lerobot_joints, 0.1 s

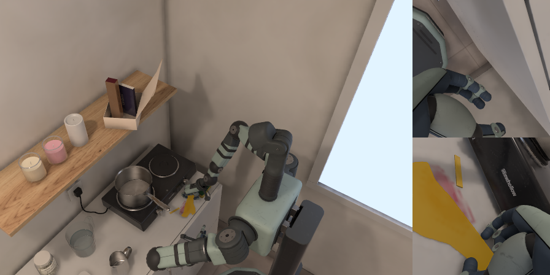R joints 88 25 32 96 1 30 -59, 480 -126 797, 0 0 -100, 90 44 0, 19, tips 14 18 91, 14 60 91, 5 38 52, -8 36 47. L joints 64 30 38 107 -25 21 57, 319 -7 808, 33 -94 -8, 3 -8 100, 29, tips 13 -18 105, 20 -60 105, 5 -60 105, -9 -34 55. Torso joints 831. Camera -161 812 2466, 36 -59 -73, -84 -55 4
{"right_j1.pos": 87.5, "right_j2.pos": 24.9, "right_j3.pos": 32.4, "right_j4.pos": 96.0, "right_j5.pos": 0.6, "right_j6.pos": 30.2, "right_j7.pos": -58.6, "right_grip.pos": 23, "right_thumb_x.pos": 14.4, "right_thumb_y.pos": 17.6, "right_thumb_z.pos": 90.7, "right_index_x.pos": 13.9, "right_index_y.pos": 59.9, "right_index_z.pos": 91.0, "right_middle_x.pos": 5.2, "right_middle_y.pos": 37.9, "right_middle_z.pos": 52.4, "right_ring_x.pos": -8.3, "right_ring_y.pos": 35.8, "right_ring_z.pos": 47.0, "left_j1.pos": 63.6, "left_j2.pos": 30.3, "left_j3.pos": 37.8, "left_j4.pos": 107.2, "left_j5.pos": -24.6, "left_j6.pos": 20.9, "left_j7.pos": 57.0, "left_grip.pos": 36, "left_thumb_x.pos": 12.6, "left_thumb_y.pos": -18.3, "left_thumb_z.pos": 104.6, "left_index_x.pos": 19.7, "left_index_y.pos": -60.3, "left_index_z.pos": 105.2, "left_middle_x.pos": 5.5, "left_middle_y.pos": -60.3, "left_middle_z.pos": 105.3, "left_ring_x.pos": -8.6, "left_ring_y.pos": -34.0, "left_ring_z.pos": 55.4, "t1.pos": 831.4}

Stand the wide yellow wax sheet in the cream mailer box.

{"right_j1.pos": 88.2, "right_j2.pos": 23.5, "right_j3.pos": 29.4, "right_j4.pos": 94.4, "right_j5.pos": -4.5, "right_j6.pos": 23.8, "right_j7.pos": -66.0, "right_grip.pos": 4, "right_thumb_x.pos": 14.2, "right_thumb_y.pos": 23.5, "right_thumb_z.pos": 88.7, "right_index_x.pos": 14.9, "right_index_y.pos": 53.0, "right_index_z.pos": 89.0, "right_middle_x.pos": 5.2, "right_middle_y.pos": 37.9, "right_middle_z.pos": 52.3, "right_ring_x.pos": -8.3, "right_ring_y.pos": 35.8, "right_ring_z.pos": 46.9, "left_j1.pos": 63.7, "left_j2.pos": 30.3, "left_j3.pos": 37.8, "left_j4.pos": 107.2, "left_j5.pos": -24.5, "left_j6.pos": 20.8, "left_j7.pos": 57.0, "left_grip.pos": 37, "left_thumb_x.pos": 12.7, "left_thumb_y.pos": -18.1, "left_thumb_z.pos": 104.6, "left_index_x.pos": 19.8, "left_index_y.pos": -60.2, "left_index_z.pos": 105.3, "left_middle_x.pos": 5.5, "left_middle_y.pos": -60.4, "left_middle_z.pos": 105.3, "left_ring_x.pos": -8.6, "left_ring_y.pos": -34.0, "left_ring_z.pos": 54.7, "t1.pos": 831.3}
